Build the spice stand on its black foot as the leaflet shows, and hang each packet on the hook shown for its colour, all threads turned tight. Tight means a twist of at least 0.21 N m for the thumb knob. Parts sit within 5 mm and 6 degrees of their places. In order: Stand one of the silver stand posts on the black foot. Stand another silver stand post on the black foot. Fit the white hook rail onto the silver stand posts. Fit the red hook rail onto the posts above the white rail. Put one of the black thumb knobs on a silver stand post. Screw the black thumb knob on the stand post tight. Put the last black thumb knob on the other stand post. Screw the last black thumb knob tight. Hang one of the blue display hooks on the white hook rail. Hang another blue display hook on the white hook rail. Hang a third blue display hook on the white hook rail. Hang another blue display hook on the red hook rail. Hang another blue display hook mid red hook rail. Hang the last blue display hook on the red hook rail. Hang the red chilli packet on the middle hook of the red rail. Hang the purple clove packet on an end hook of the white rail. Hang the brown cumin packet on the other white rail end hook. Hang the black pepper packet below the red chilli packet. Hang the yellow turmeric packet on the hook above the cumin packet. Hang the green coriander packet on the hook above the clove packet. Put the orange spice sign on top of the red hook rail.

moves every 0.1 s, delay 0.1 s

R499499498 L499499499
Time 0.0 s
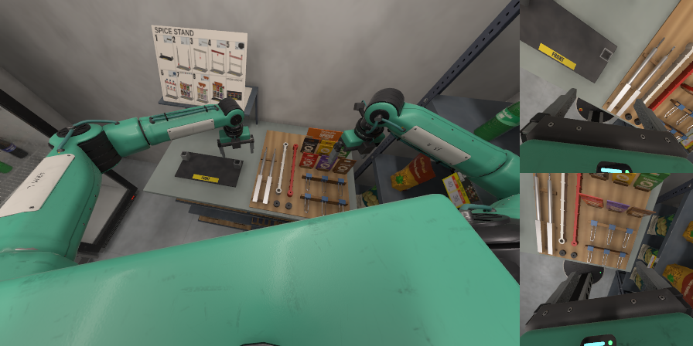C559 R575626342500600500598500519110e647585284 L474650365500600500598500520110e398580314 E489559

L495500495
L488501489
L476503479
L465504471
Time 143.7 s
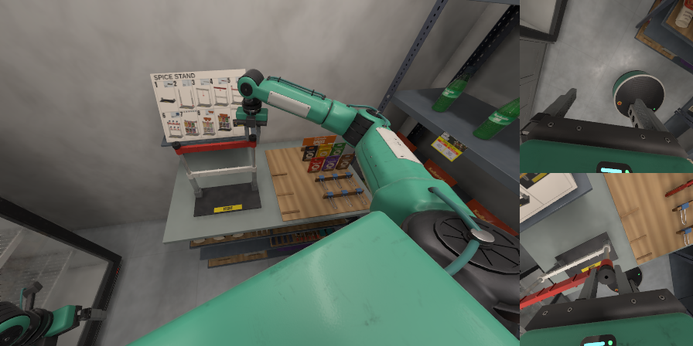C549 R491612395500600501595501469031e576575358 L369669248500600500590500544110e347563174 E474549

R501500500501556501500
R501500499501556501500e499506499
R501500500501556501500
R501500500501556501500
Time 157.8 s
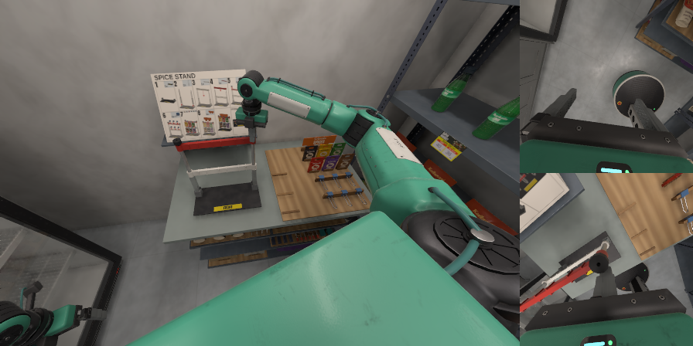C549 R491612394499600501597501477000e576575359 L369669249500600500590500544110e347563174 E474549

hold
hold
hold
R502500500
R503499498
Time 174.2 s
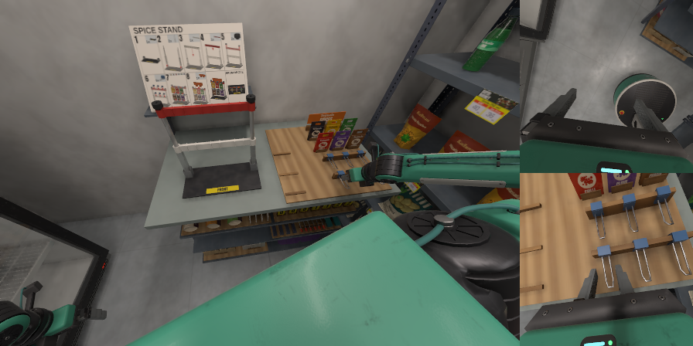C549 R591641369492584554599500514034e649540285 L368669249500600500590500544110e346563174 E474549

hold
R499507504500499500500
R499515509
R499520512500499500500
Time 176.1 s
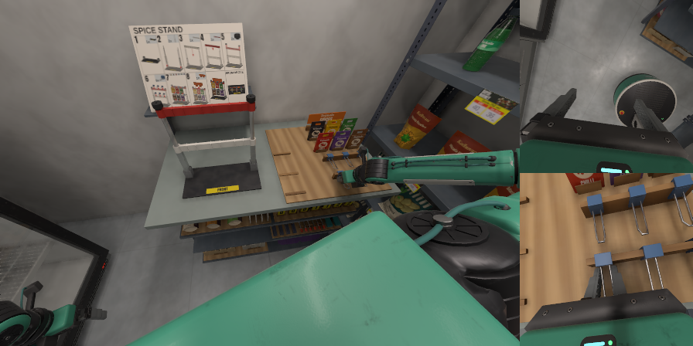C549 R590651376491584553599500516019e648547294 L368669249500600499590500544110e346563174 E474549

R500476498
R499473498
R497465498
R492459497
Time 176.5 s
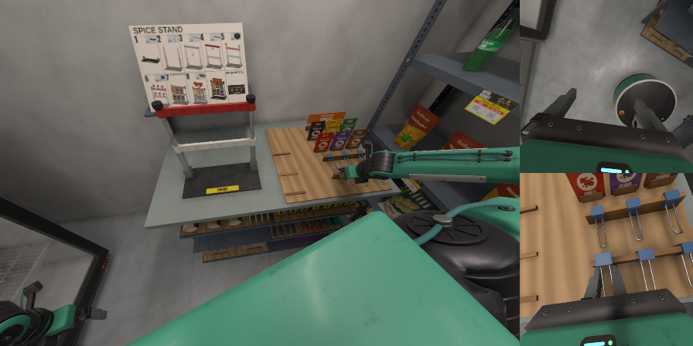C549 R590643375492584553599500516019e648543290 L368669249500600499590500544110e346563174 E474549

R476462499
R460470502
R449477505500499499500
R447479506
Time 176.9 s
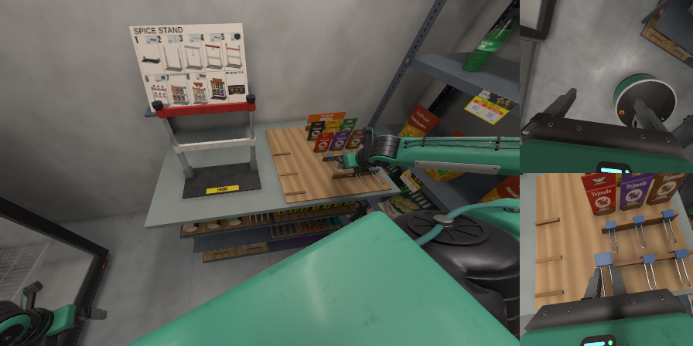C549 R578627376492584553599500516019e648545293 L368669249500600500590500544110e346563175 E474549

R447479505500500500500
R447479504
R447480503499500500500
R446481503
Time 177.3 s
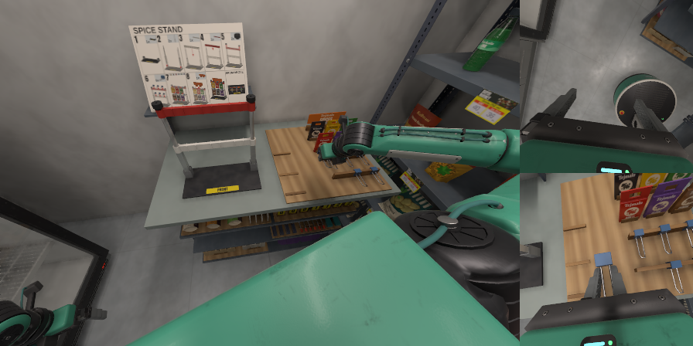C549 R556618378492584553599499516019e641557310 L368669249500600499590500544110e347563174 E474549

R445483503e467530551
R445485502e460526551
R445487501e453524550
R444489499500500500500e451522547
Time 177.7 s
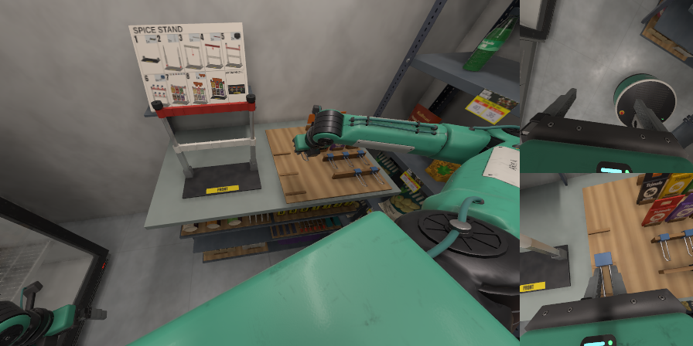C549 R536612379492585552599499516019e630566326 L368669249500600499590500544110e347563174 E474549

R444490498
R444492498
R444494497500500500500
R444495496
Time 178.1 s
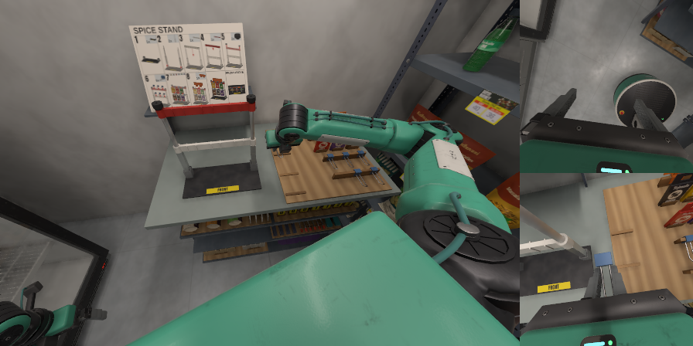C549 R512608378492585552599499516019e608575344 L368669248500600499590500544110e347563174 E474549

R443496495e439508527
R443497495e439504523
R444497495
R444497495499500500500
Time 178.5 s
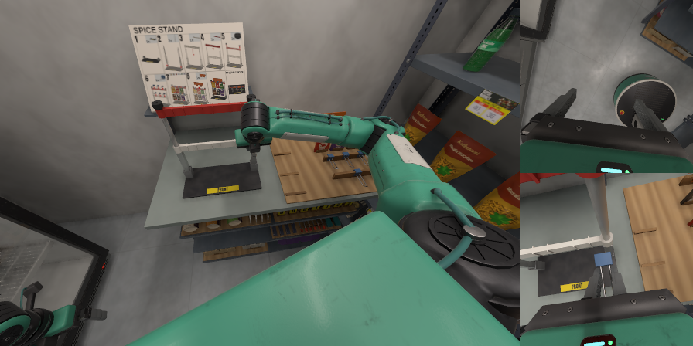C549 R485607376493585552599499515019e577579357 L369669248500600499590500544110e347563174 E474549

R444497495
R444496496
R444496496e442495503
R445496495
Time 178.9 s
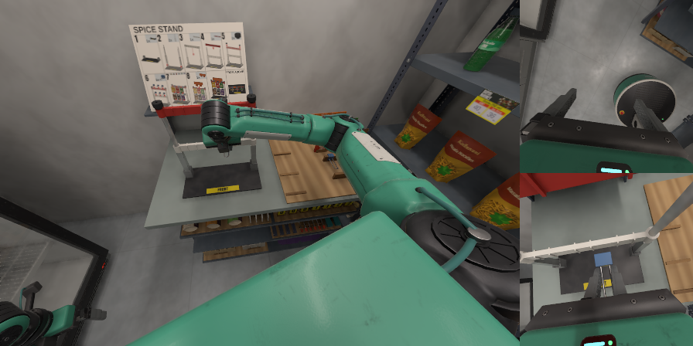C549 R461605374493586551599499515019e552579360 L369669248500600500590500544110e347563174 E474549

R447497496
R451498499
R461500507
R473503514
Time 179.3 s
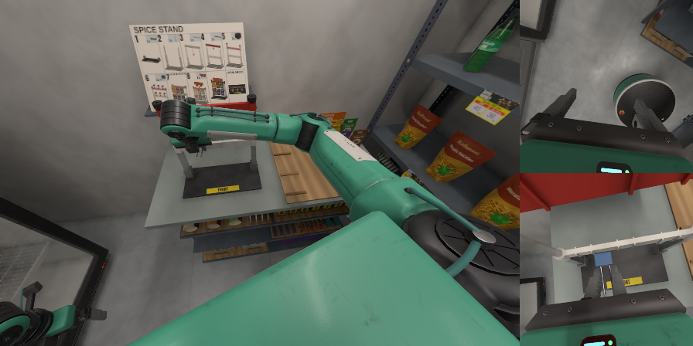C549 R439605374493586551599499515019e532577358 L369669248500600500590500544110e348563174 E474549

R484504518
R491504517500500501500e490497498
R497502511e496496500
hold
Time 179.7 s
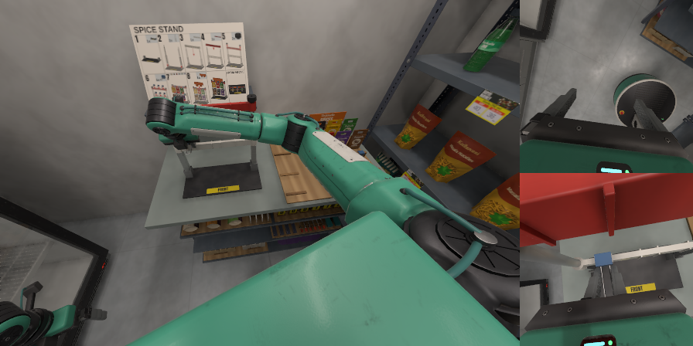C549 R432607380493586551599499515019e528576357 L369669248500600500590500544110e347563174 E474549

hold
hold
hold
hold
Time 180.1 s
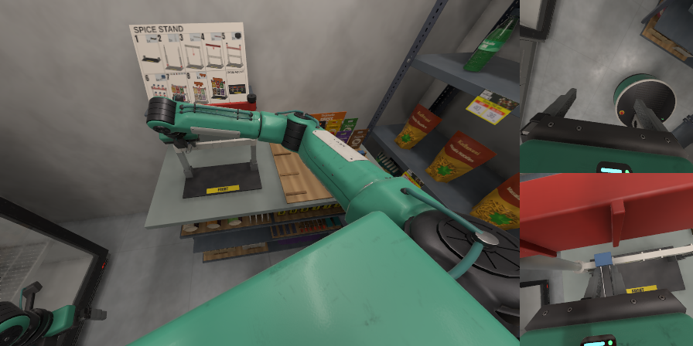C549 R432607381493586551599499515019e528576357 L369669248500600500590500544110e348563174 E474549

R502499500
R503499500
hold
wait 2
R501500499499500500500
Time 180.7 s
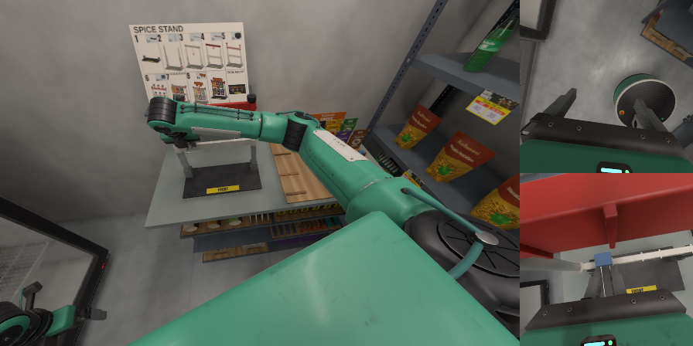C549 R432607381493586551599499515019e529576357 L369669248500600500590500544110e347563174 E474549

R500502498
R499504497499500501500
R500504498
R501504499
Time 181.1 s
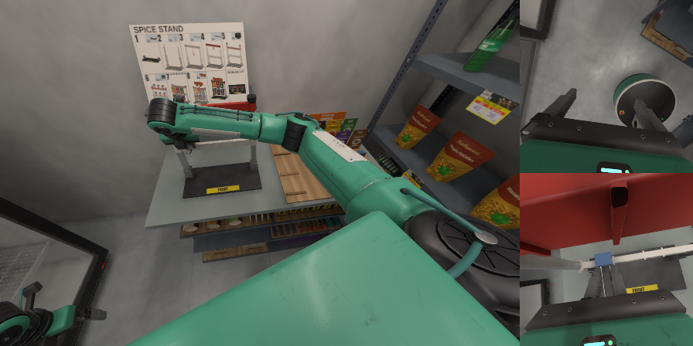C549 R432608380492587549599500515019e528577357 L369669248500600500590500544110e348563174 E474549

R502505499
R501505499
R501504499
R501504500
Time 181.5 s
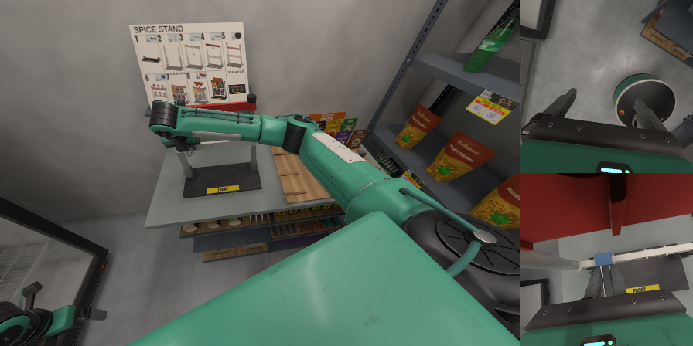C549 R431611380492587549599500515019e528579357 L369669248500600500590500544110e347563174 E474549

R502505500
R502505500
R502505499
R501505499
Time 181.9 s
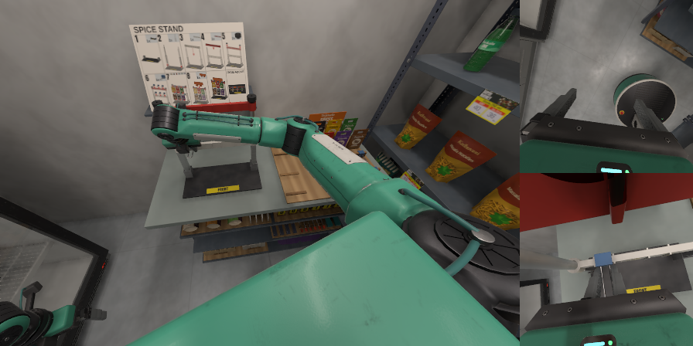C549 R432613380492587550599500515019e529580356 L369669248500600500590500544110e347563174 E474549

R501505499
R501503499
R502502499
R502502499499500500500
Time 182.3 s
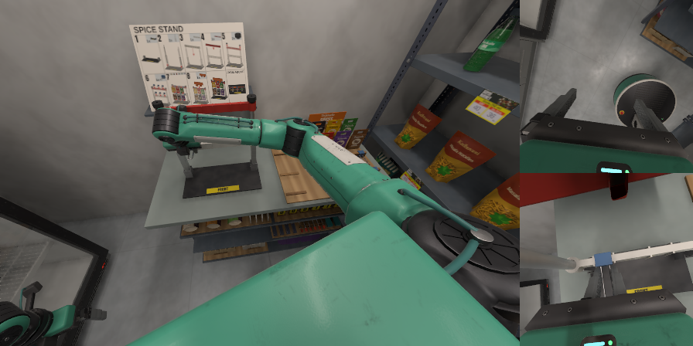C549 R431615380492586550599500515019e529581356 L369669248500600500590500544110e347563174 E474549

hold
hold
R501499500500500500500
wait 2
R502499499
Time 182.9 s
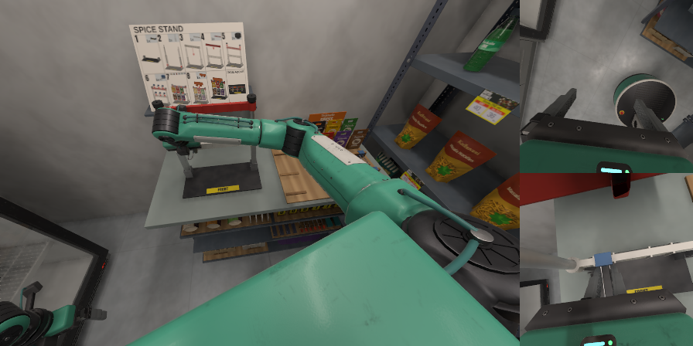C549 R431614380492586550599500515019e529581356 L369669248500600500590500544110e347563174 E474549

R502499499500500500515
hold
hold
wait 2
R502494496499500500500
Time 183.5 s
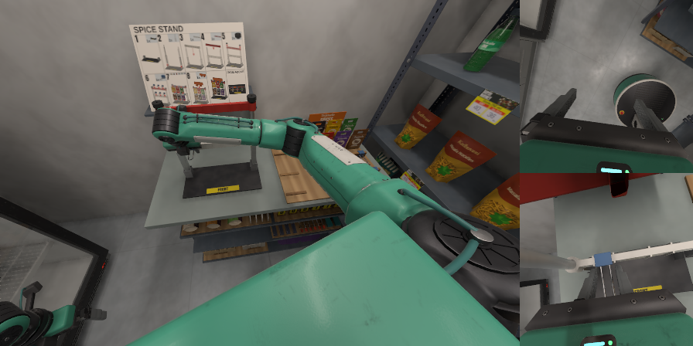C549 R431615380492586550599500515034e529581356 L369669248500600500590500544110e347563174 E474549

R503487492
R512480487
R523476484
R538483489
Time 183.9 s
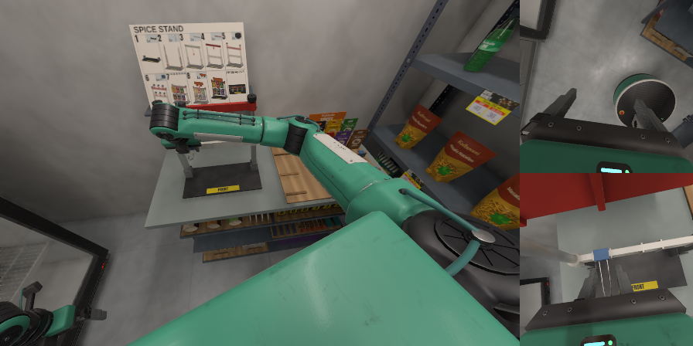C549 R436608376492587549599500515034e532579357 L369669248500600500590500544110e348563174 E474549

R550496496e544502507
R557507501e553506505
R559510502e556506502
R558510502
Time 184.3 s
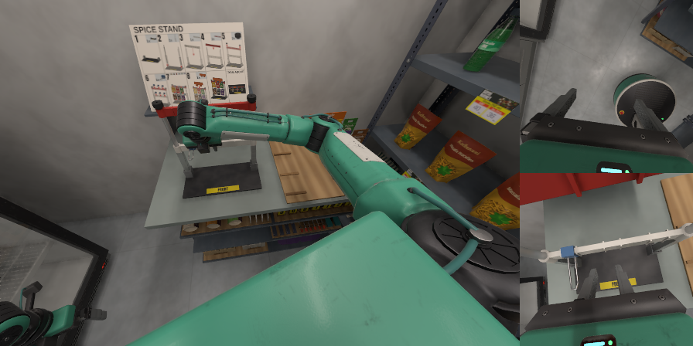C549 R457608375492587549599501515034e552580359 L369669248500600500590500544110e347563174 E474549

R558509502501500500500
R558509502
R558509502
R558508502e557498485
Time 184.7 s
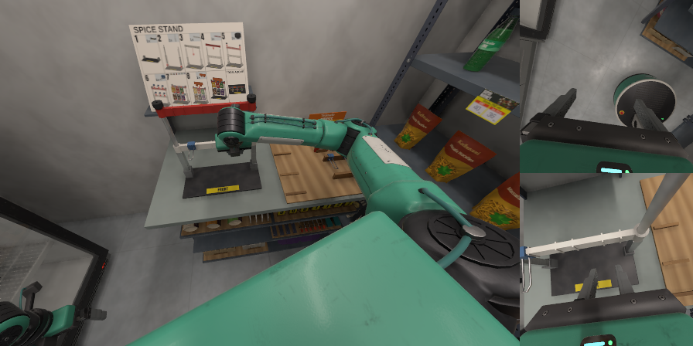C549 R480612376491586550599501516034e577583356 L369669248500600500590500544110e347563174 E474549

R557509502e557494482
R557509502e557493478
R557509501e556492474
R557508501e555488471
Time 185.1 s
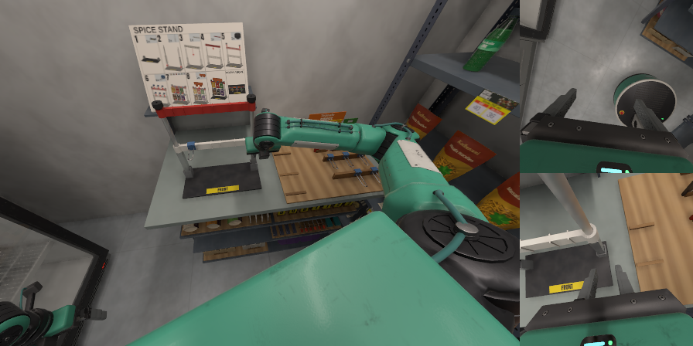C549 R504616378491586550599501516034e601580347 L369669248500600500590500544110e347563174 E474549

R557508500501501500500e555485467
R557509499e550483464
R557508499e550479460
R557509498e547476457
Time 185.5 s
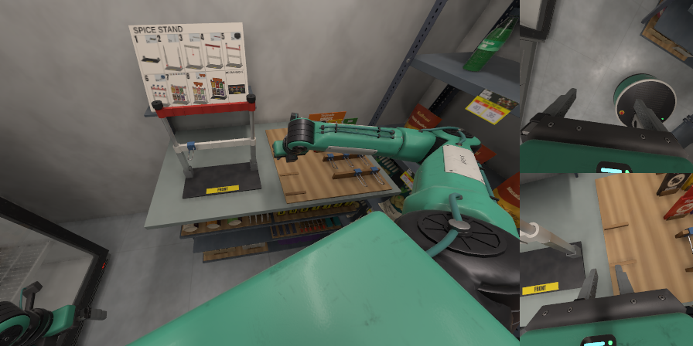C549 R527620378492585551599500515034e624572332 L368669248500600500590500544110e347563174 E474549

R556508496e541473456
R556508496
R556508495
R556509494
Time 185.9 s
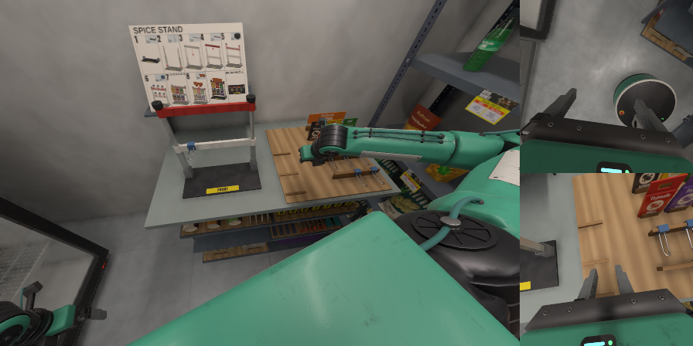C549 R548624377492585551599500515034e636563318 L368669249500600500590500544110e347563174 E474549

R556508493501500500500
R556508493
R555508493e513470458
R555508492
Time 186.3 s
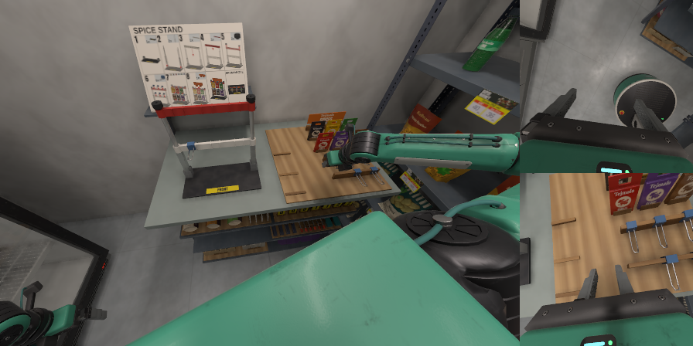C549 R574628374492585552599500516034e647545294 L368669249500600500590500544110e347563174 E474549

R556508493
R556508493
R556508493501500500500
R552512494
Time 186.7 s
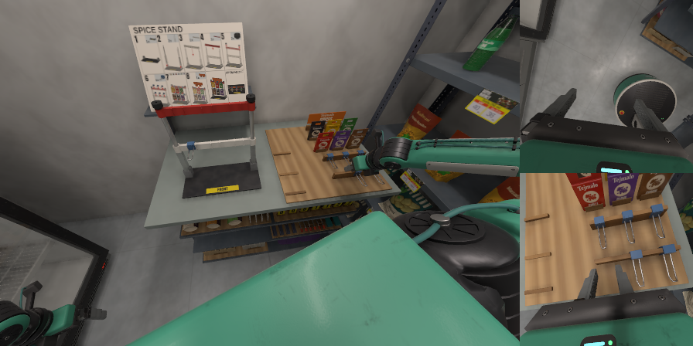C549 R594631372492585552599500516034e649536283 L368669249500600500590500544110e346563174 E474549

R546516496
R532519500
R515519503
R503514503
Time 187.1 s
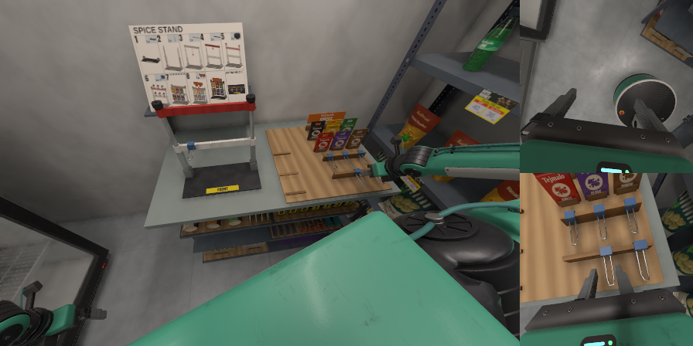C549 R611639372492585552599500516034e648531280 L368669249500600500590500544110e346563174 E474549

hold
hold
hold
R500499499
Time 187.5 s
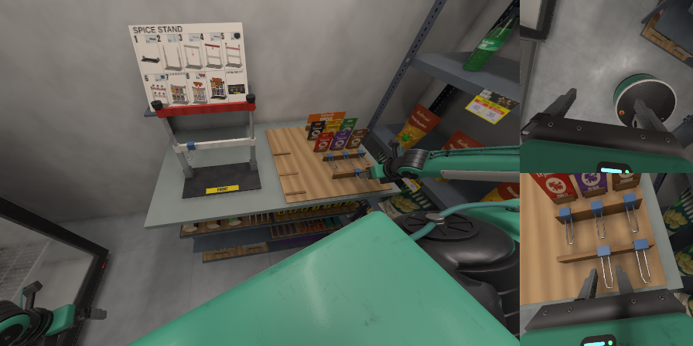C549 R611640372492585552599500516034e648533281 L368669249500600500590500544110e346563174 E474549

hold
hold
R499499499
hold
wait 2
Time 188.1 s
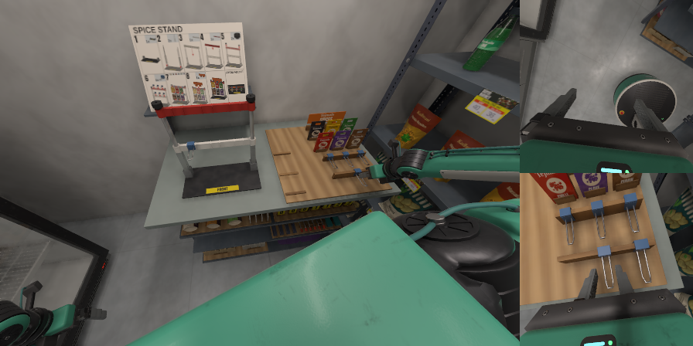C549 R611640372492585552599500516034e648533281 L368669249500600499590500544110e346563174 E474549

R500507504
R499515508501500500500
R499519511
R499518511
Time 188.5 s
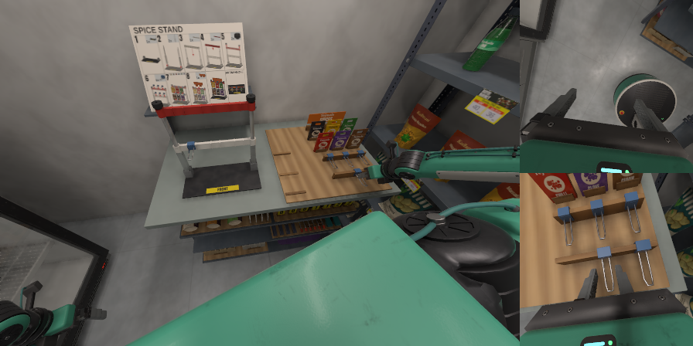C549 R611644374492585553599499516034e649535283 L368669249500600500590500544110e347563174 E474549

R499515509
R500511506
R500505503501500500500
R500501501
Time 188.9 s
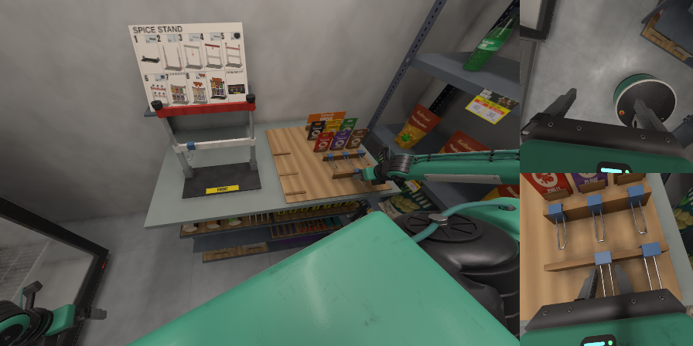C549 R610651378492584553599499516034e648541289 L368669249500600499590500544110e346563174 E474549

hold
hold
hold
R500499499500500500466
hold
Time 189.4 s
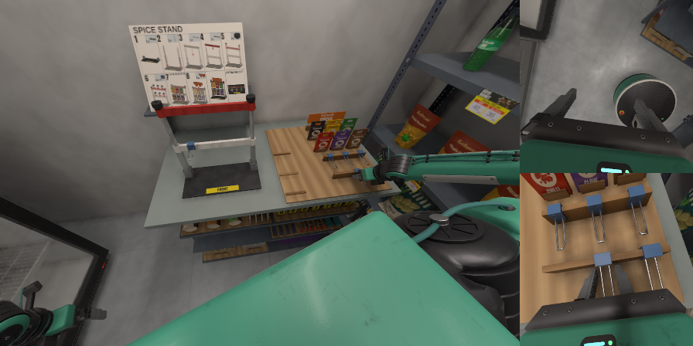C549 R610651379492584554599499516034e648542289 L368669249500600499590500544110e346563174 E474549

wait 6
R500499498
hold
hold
R500490498
R500482497
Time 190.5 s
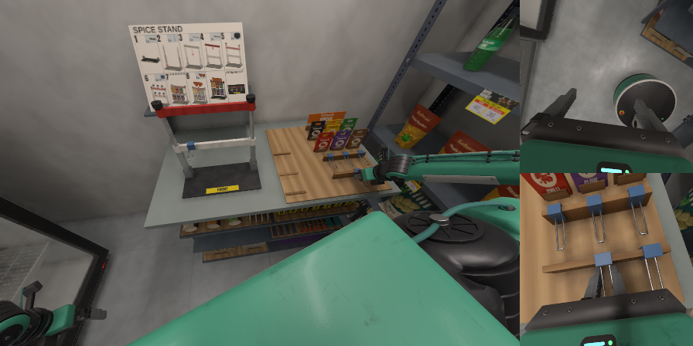C549 R610651378492584554599499516019e648541288 L368669249500600499590500544110e346563174 E474549

R501476497e501489488
R500473497
R498465497
R493460497
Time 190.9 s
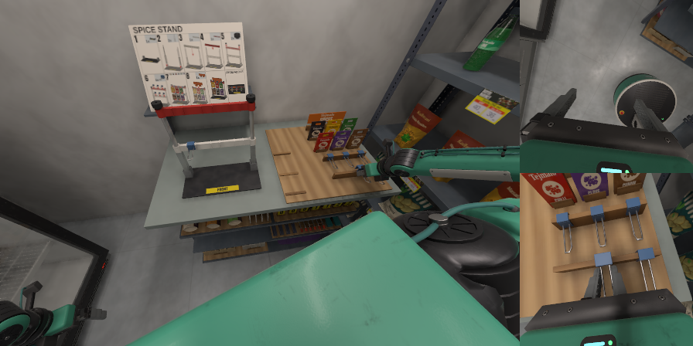C549 R610641378492584554599499516019e648535283 L368669249500600500590500544110e346563174 E474549

R477464498
R460471499
R449478501499500500500
R446480501
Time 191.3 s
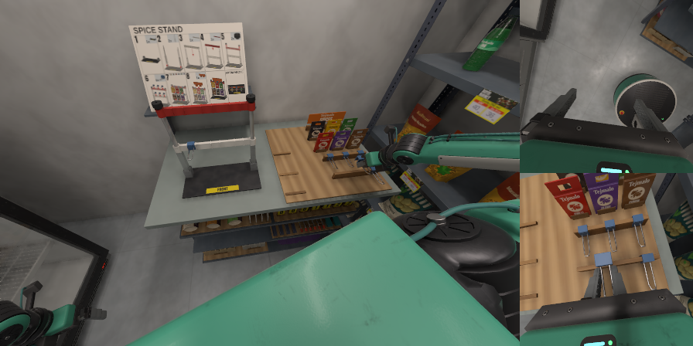C549 R599627377492584554599499516019e648534283 L368669249500600499590500544110e346563174 E474549

R446481501
R447482500
R447482500500499500500
R447481500
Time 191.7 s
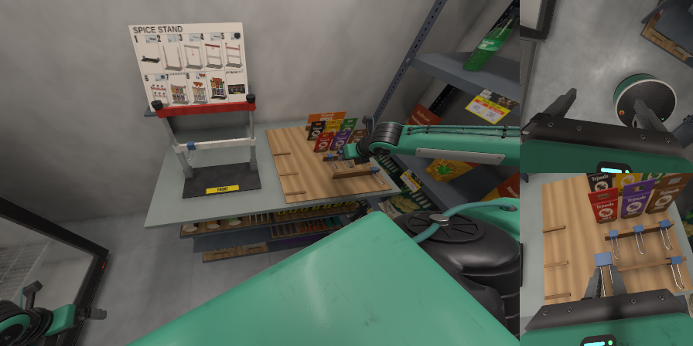C549 R579620378492585553599499515019e648540290 L368669249500600499590500544110e347563174 E474549

R446482501
R446483501499500500500
R446483501
R446484500e469538551
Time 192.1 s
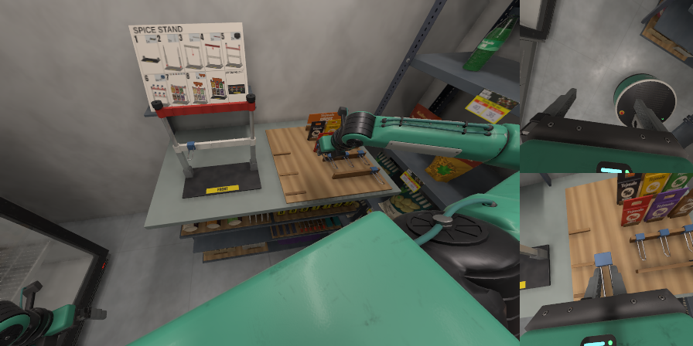C549 R553612378492585552599500516019e640559312 L368669249500600499590500544110e347563174 E474549

R446486499e463534551
R445488499e457531551
R445490499500500499500e451528550
R445491499
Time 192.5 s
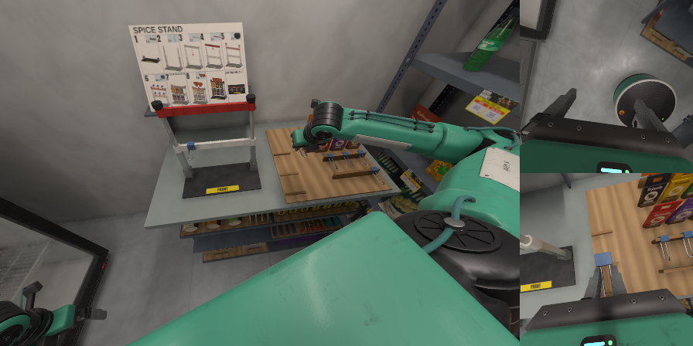C549 R533607378492585552599500515019e628569328 L368669249500600499590500544110e347563174 E474549

R444493498500500500500
R444495497
R444497497
R444498497e440510528
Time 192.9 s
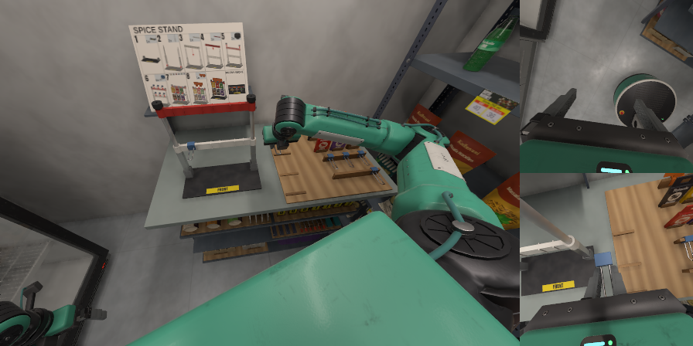C549 R507604377493586551599499515019e598580349 L368669248500600499590500544110e347563174 E474549

R444498497
R444498497
R444499496499500501500
R446499496
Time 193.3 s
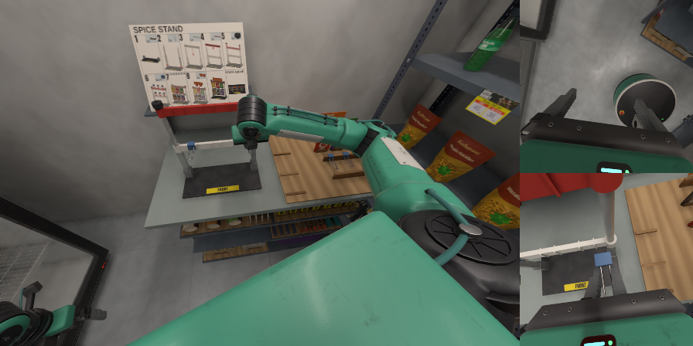C549 R483604376493586551599499515019e573583357 L369669248500600499590500544110e347563174 E474549

R448499498e446498508
R452500501
R462502508
R474503514
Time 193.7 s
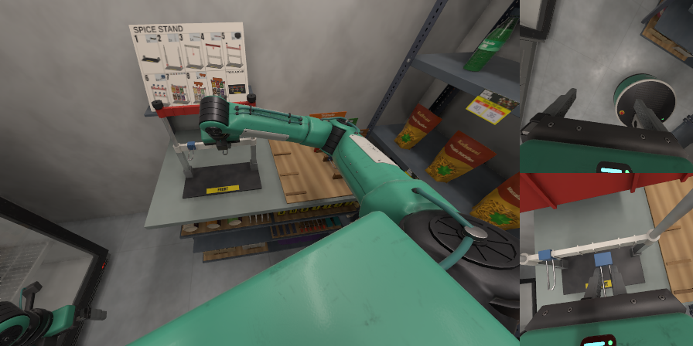C549 R464604376493586550599500515019e557582359 L369669248500600500590500544110e347563174 E474549

R485504517
R491504516
R496502510
hold
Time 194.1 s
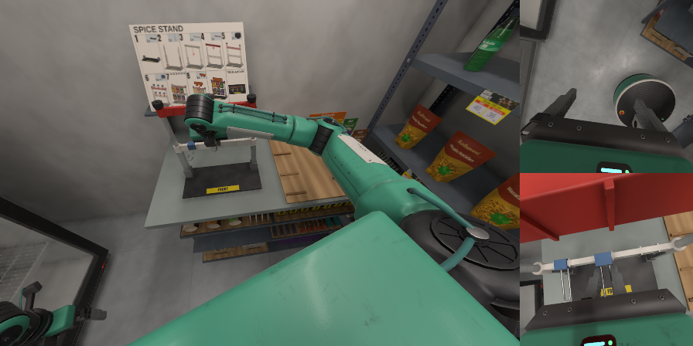C549 R455606382493586550599500515019e550582359 L369669248500600500590500544110e347563174 E474549

hold
R502499499
hold
hold
R503500500
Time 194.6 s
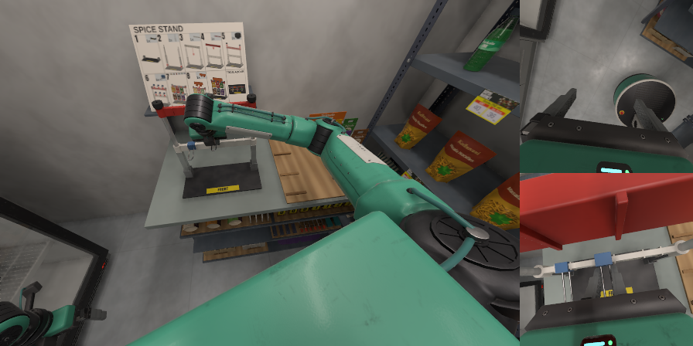C549 R454606383492586551599500515019e549582359 L369669248500600500590500544110e347563174 E474549

hold
hold
hold
R501500500
R501502501499500500500
